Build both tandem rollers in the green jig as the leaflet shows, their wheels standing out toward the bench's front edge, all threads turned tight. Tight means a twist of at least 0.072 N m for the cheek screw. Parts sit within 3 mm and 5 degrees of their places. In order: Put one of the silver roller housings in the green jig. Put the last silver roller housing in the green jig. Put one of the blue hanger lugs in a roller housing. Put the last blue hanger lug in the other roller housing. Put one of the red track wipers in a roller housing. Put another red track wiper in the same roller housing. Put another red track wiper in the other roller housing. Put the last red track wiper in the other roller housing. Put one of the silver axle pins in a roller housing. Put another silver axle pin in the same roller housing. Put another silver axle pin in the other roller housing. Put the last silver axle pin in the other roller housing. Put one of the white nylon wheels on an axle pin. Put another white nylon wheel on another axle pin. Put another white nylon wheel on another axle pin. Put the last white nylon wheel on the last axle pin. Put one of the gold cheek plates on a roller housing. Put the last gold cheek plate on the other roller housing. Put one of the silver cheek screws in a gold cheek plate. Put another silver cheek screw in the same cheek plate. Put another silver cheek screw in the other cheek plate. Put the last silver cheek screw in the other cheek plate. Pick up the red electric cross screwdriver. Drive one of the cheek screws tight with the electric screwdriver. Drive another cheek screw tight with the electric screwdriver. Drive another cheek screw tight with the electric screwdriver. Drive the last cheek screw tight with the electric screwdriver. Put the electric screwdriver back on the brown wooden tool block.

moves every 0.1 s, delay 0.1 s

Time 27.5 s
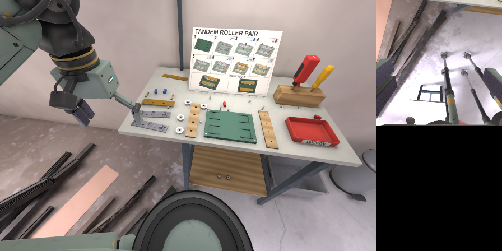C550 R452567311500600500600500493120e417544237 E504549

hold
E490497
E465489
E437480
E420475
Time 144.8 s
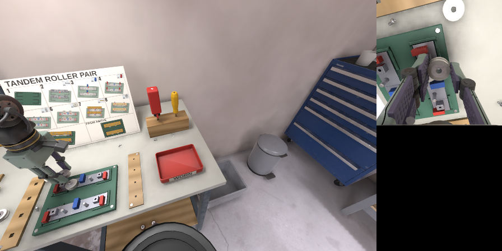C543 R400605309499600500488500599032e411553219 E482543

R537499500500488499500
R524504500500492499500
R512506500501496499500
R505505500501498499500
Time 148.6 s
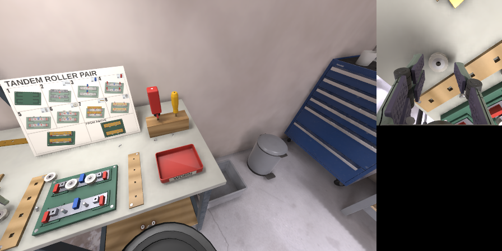C543 R360610283500600500537500593045e412564211 E482543

R500501500
R500507500
R500513499
R500516499
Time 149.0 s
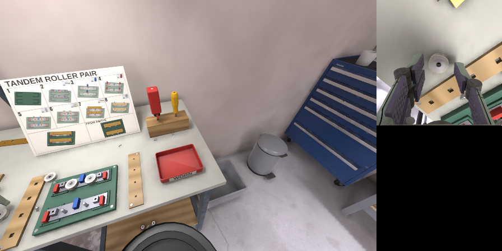C543 R360613283500600500536500593045e412566210 E482543

R501514500
R501509500
hold
hold
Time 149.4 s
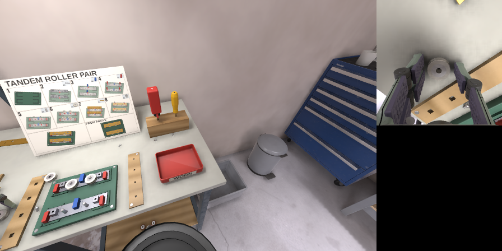C543 R360616283500600500536500593045e412568210 E482543

R500500500500500500479
hold
hold
hold
hold
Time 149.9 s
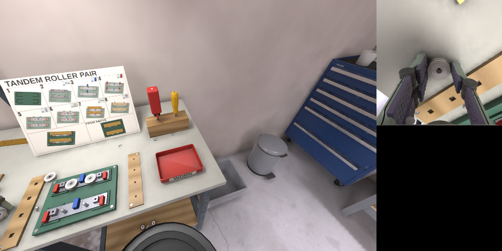C543 R360617283500600500536500593033e412568210 E482543

hold
hold
hold
R503489500500499500490e501492500
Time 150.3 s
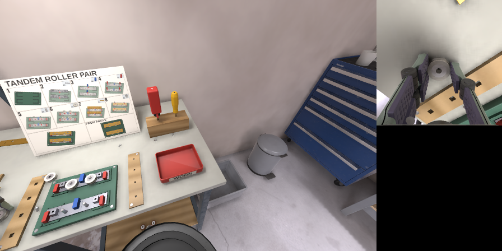C543 R360617283500600500536500593032e412568210 E482543

R508480500500497500500e503486498
R519478501500493500500e506485493
R530484501500488500500
R540488501500484500500
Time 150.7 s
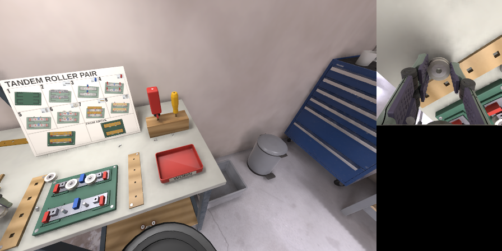C543 R368609283499600500527500596032e414563207 E482543

R547491501500481499500e511490484
R549493501500480499500
R550493501500480499500
R550492501500480499500e511488488
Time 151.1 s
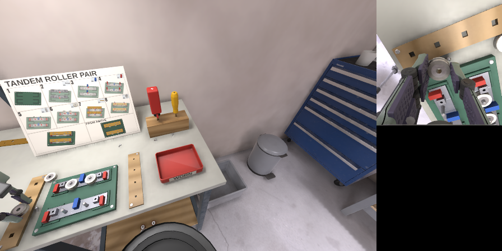C543 R388605283499600500499500600032e419559200 E482543

R549492502500481499500e511485490
R543495502500483499500e509488492
R537498501500485499500e508490494
R525503500500490499500
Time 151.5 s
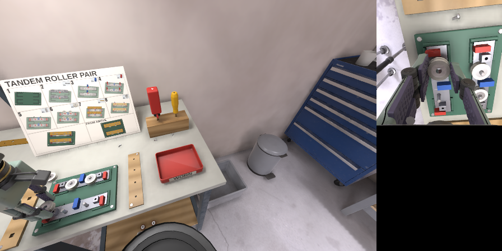C543 R406603284499600499474500597032e423553196 E482543

R513506500500495499500
R504505501
R501502501
hold
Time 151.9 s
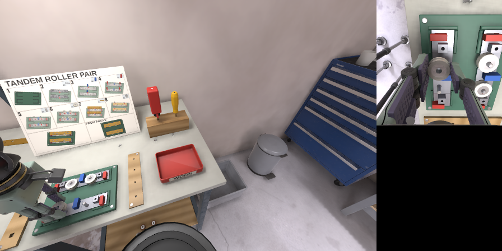C543 R409605284500600499470501595032e424553195 E482543

hold
R500501500501500500500
R500502500
R500505500
R500508500
